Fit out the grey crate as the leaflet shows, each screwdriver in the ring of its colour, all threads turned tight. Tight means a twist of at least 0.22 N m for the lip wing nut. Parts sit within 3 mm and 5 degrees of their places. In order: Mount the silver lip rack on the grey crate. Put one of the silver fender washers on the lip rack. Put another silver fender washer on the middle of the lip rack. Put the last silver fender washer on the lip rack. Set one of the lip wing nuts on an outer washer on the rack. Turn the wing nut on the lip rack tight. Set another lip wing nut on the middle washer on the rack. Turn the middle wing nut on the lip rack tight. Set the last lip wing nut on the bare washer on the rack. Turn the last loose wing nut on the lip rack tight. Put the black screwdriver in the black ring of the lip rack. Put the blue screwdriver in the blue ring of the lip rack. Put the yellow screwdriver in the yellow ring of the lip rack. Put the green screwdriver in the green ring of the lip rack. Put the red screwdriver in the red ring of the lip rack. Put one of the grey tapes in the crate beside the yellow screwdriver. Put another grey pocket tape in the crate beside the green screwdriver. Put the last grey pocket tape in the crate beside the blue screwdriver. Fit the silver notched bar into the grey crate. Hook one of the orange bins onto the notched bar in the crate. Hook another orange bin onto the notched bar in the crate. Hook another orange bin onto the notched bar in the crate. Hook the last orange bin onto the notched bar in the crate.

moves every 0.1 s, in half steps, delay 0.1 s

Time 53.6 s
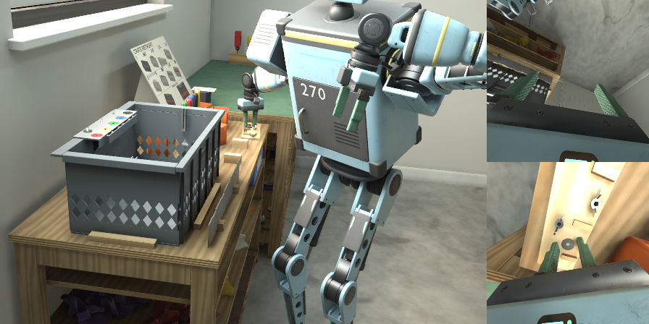C521 R521671819500600500411500455034e563594759 L567580541479598498510500401110e651537520

hold
hold
hold
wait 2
R498500500500500500478
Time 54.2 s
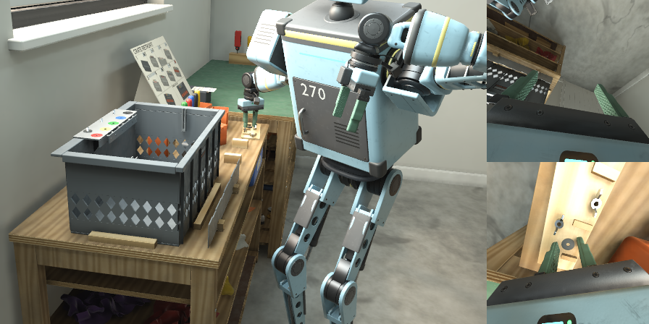C521 R521671819500600500411500455034e563594759 L567580541479598498510500401110e651537520

hold
hold
R500500500500500498500
hold
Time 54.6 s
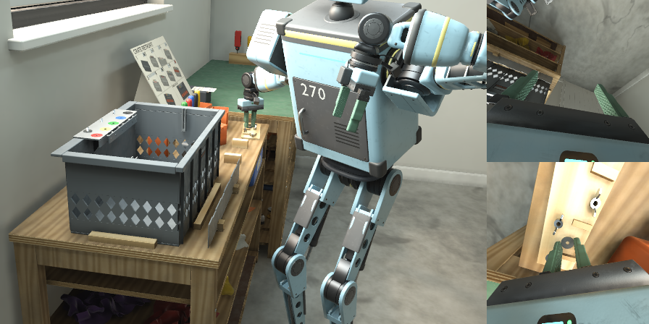C521 R521671819500600500411500455023e562594759 L567580541479598498510500401110e651537520

hold
hold
R495474489
R487448474
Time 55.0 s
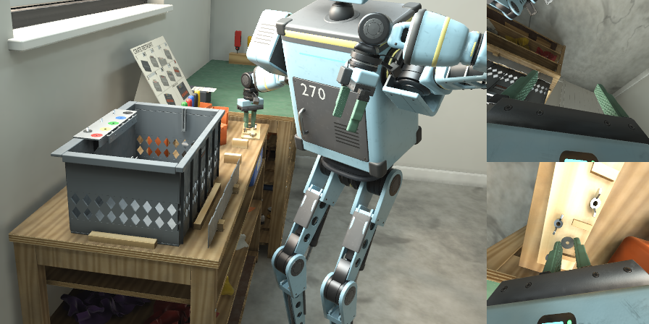C521 R520669819501600500411501455023e563593759 L567580541479598498510500401110e651537520

R469436444500498500500
R449438414498496500500
R436442397498494500500
R436448393498492500500
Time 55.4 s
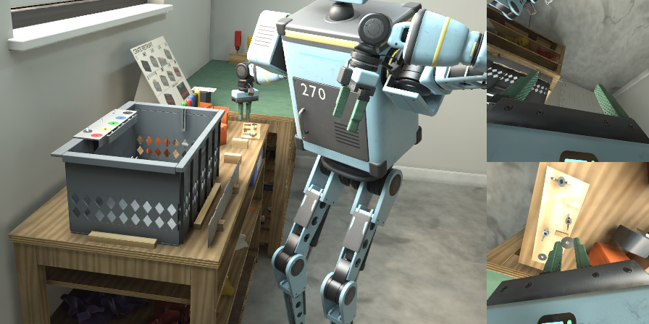C521 R510655803501600500412501452023e571589758 L567580541479598498510500401110e651537520

R433450390498490500500
R433452390498490500500
R431452388498490500500
R433452390498490500500
